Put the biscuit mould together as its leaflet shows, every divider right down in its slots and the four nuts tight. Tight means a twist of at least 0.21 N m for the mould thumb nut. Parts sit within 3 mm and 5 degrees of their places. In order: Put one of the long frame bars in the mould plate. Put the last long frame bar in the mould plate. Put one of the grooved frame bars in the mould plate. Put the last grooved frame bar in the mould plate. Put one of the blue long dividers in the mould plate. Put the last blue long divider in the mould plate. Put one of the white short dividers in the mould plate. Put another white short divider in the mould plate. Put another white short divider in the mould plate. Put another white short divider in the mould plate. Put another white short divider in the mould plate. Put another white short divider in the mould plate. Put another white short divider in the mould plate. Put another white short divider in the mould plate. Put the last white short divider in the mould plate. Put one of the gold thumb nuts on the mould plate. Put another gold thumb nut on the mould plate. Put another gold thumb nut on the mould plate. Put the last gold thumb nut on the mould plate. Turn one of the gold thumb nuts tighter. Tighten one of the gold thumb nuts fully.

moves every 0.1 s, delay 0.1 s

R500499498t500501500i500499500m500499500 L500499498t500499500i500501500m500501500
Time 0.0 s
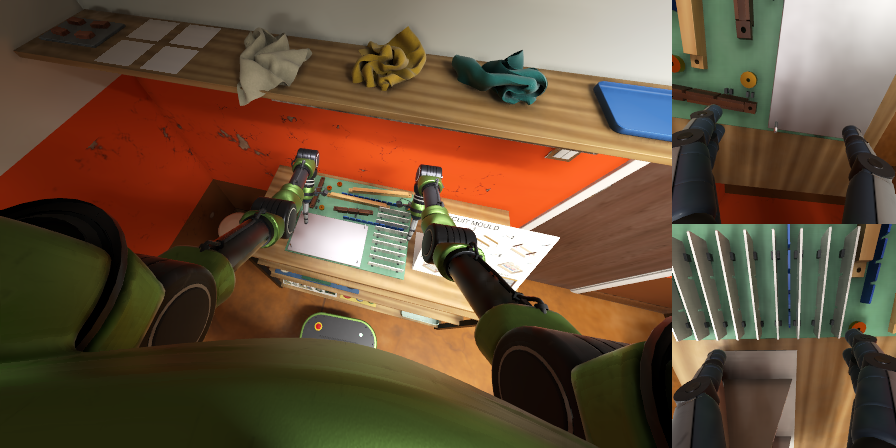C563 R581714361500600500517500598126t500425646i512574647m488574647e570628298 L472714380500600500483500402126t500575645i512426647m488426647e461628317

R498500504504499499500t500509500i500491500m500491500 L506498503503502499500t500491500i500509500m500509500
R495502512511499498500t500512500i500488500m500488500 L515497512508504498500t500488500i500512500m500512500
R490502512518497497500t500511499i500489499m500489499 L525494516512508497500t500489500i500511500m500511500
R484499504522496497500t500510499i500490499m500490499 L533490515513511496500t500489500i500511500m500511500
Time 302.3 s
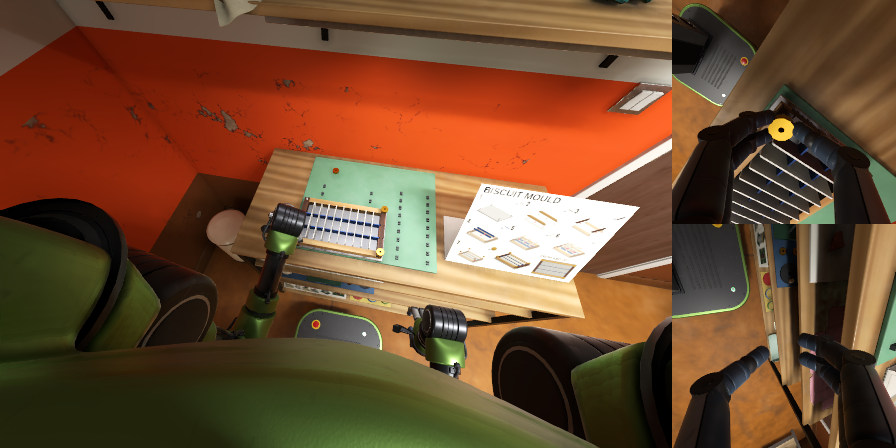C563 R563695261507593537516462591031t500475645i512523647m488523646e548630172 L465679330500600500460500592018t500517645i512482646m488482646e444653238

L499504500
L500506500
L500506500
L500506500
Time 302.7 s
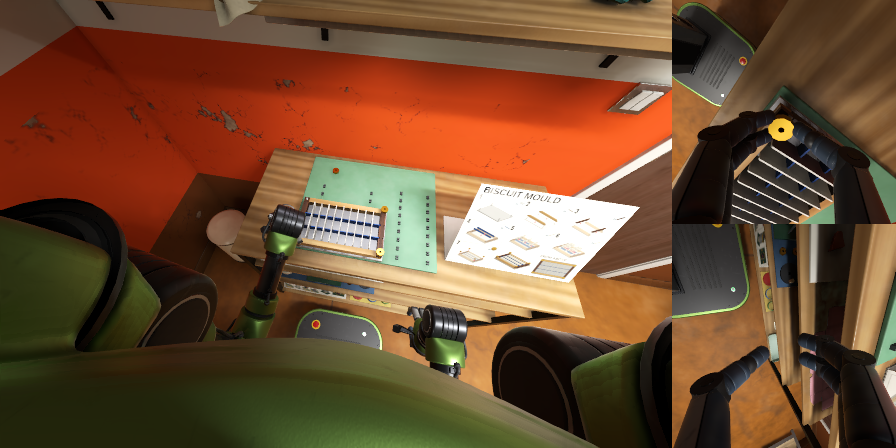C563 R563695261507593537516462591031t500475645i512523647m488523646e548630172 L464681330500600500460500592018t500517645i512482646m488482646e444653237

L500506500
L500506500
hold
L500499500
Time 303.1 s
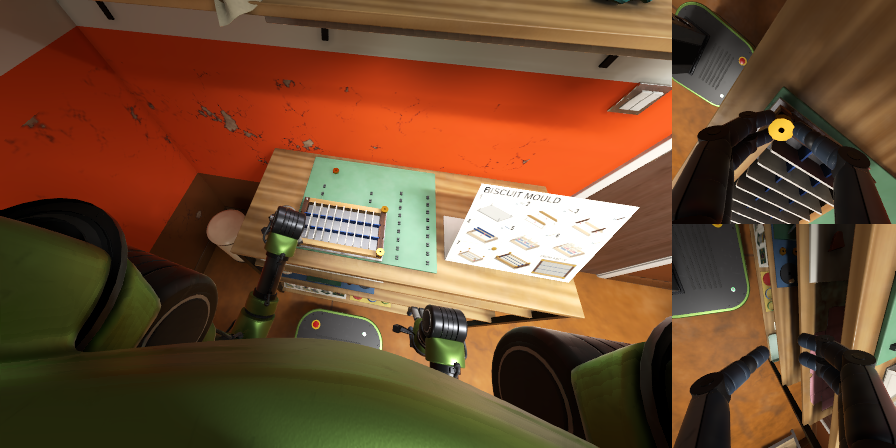C563 R563695261507593537516462591031t500475645i512523647m488523646e548630172 L464682330500600500460500592017t500517645i512482646m488482646e444653237

L500499500
hold
hold
hold
hold
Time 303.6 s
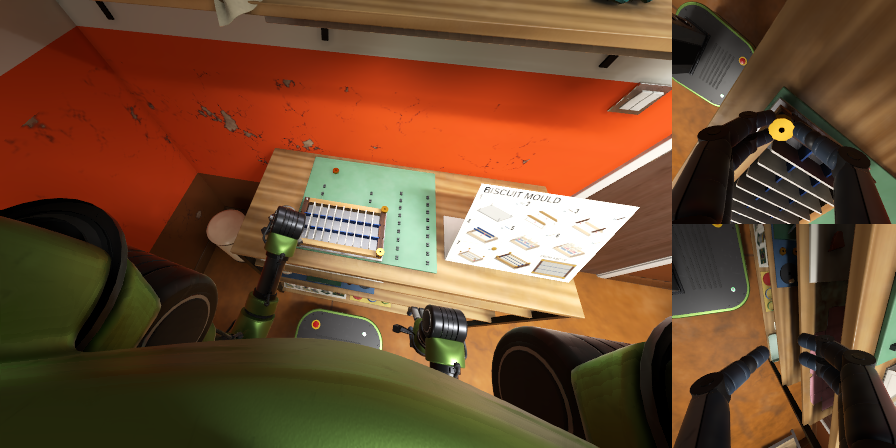C563 R563695261507593537516462591031t500475645i512523647m488523646e548630172 L464682330500600500460500592017t500517645i512483646m488483646e444653237

L501499499500524500500t500490497i500509497m500509497
L501499499500545500500t500485494i500513495m500513495
L501498500500545500500t500484494i500514495m500514495
L501498500501530500500t500483493m500513495
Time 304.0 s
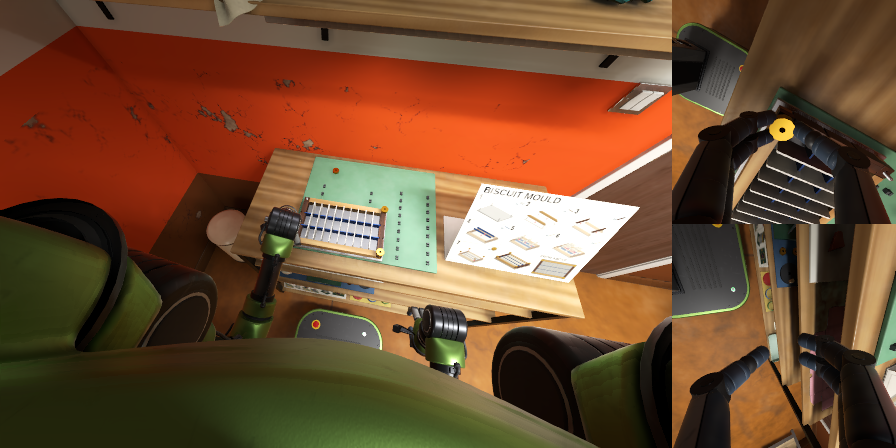C563 R563695261507593537516462591031t500475645i512523647m488523646e548630171 L464682330500600499484501599017t500517645i512483645m488484645e444653235

hold
hold
hold
hold
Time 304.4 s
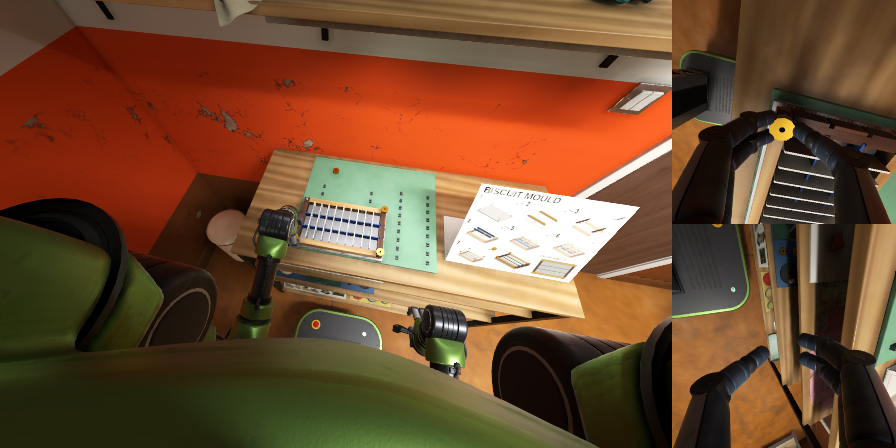C563 R563695261507593537516462591031t500475645i512523647m488523646e548630171 L465682330500600500502500600017t500517645i512483645m488484645e445652233

Lt500487496i500510497m500510497
Lt500496499i500504499m500503499
Lt500501500i500499500m500499500
Lt500502500i500498500m500498500
Lt500503500i500497500m500497500
Lt500504500i500497500m500497500
Li500497499
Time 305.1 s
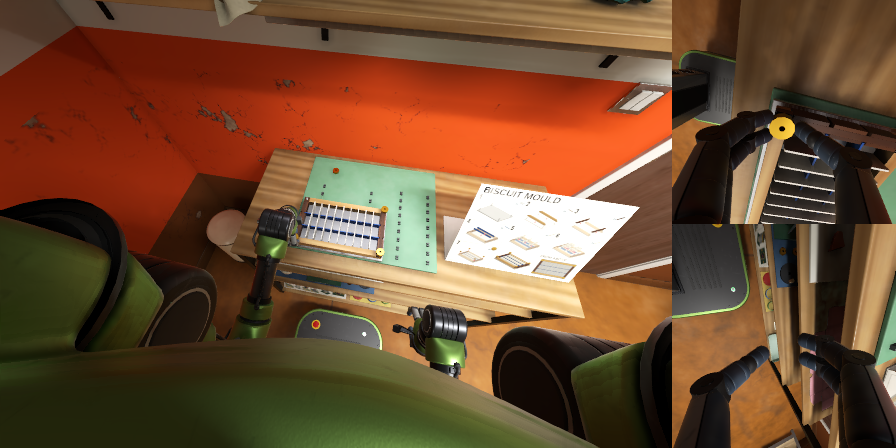C563 R563695261507593537516462591031t500475645i512523647m488523646e548630172 L465681330500600500503500600023t500520645i512480646m488480646e445652233

hold
Lt500502500i500499500m500499500
Li500499501m500498500
Li500499501
L500495500t500501500i500499501
L500490499m500499500
L500484500
